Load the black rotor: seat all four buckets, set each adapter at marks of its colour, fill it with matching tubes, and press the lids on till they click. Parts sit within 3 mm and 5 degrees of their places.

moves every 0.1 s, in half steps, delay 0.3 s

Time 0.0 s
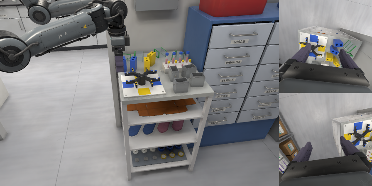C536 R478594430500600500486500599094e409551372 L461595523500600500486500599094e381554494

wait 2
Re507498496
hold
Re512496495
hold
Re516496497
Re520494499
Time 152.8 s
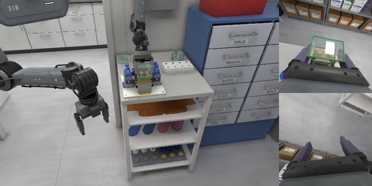C536 R454638385500600500579500561094e371594412 L506635480511564424401500486083e503518555

L502512499
L502518499
L500522500
L498520501
L500516500
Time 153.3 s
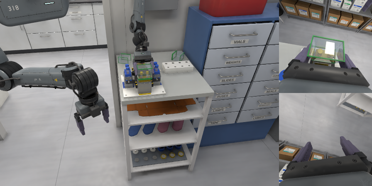C536 R454638385500600500579500561094e371594412 L507636480511564424401500486083e503519555

L500512500
L500512500
L500510500
L500510500
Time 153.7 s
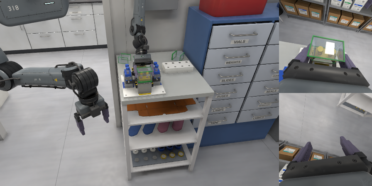C536 R454638385500600500579500561094e371594412 L507640480511564424401500486083e503524555

L500512500
L500514500
hold
hold
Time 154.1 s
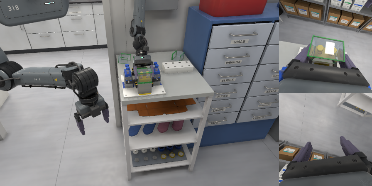C536 R454638385500600500579500561094e371594412 L507641480511564424401500486083e503525555

L502508499
L500502500
hold
hold
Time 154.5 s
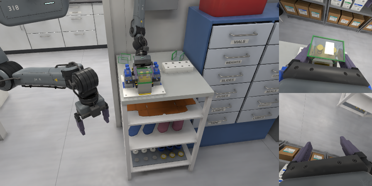C536 R454638386500600500579500561094e371594412 L506642480511564424401500486083e503525555

hold
L500500500500500500500
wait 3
L500500500500500500511
hold
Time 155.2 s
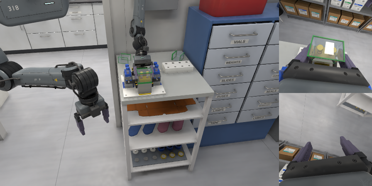C536 R454638385500600500579500561094e371594412 L506642480511564424401501486083e503525555

hold
hold
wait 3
L500486500
L499466498501500502500
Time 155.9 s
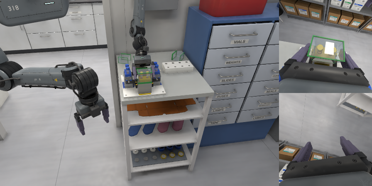C536 R454638385500600500579500561094e371594412 L506642480511564424401501486094e503525555

L502440499
L503418500500498500491
L512412514502490499500
L523418533504480502500
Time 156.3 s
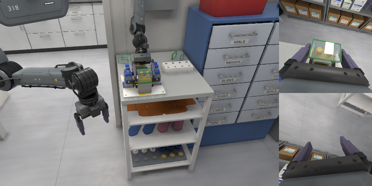C536 R454638385500600500579500561094e371594412 L506636480511564424401500486094e503522555

L543432560507462502500
L563450586508444504500
L570480601510434505500
L572508607510432505500
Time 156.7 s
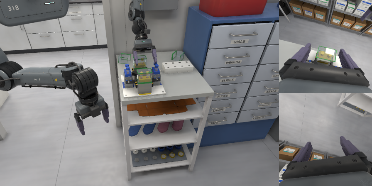C536 R454638385500600500579500561094e371594412 L510618485520566428403500474089e502502554

L571524608509432508500
L569532609508432509500
L568532610508432509500
L565532610506432510500
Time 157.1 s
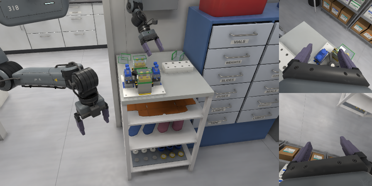C536 R454638385500600500579500561094e371594412 L526615507547572450428500431085e499491553

L565532610505432512500
L562534610505432512500
L562532610503430513500
L559532610500430513500
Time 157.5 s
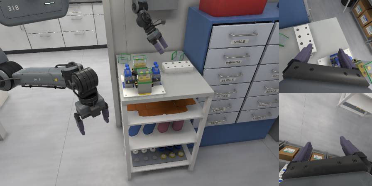C536 R454638385500600500579500561094e371594412 L540622532559578481471499404085e499491554

L558530608499432511500
L557532607498432513500
L557532607498430513500
L554534604496430511500
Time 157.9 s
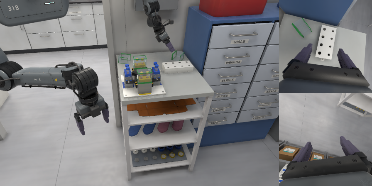C536 R454638385500600500579500561094e371594412 L554628556553584512523499403085e500494555

L547548589495440510500
L539566574494450508500
L528570555494462505500
L513560531497476503500
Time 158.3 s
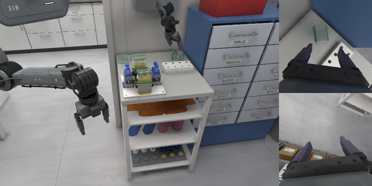C536 R454638385500600500579500561094e371594412 L566636579535588531568499427085e502507556

L505544512
L503522503
L501506502
hold
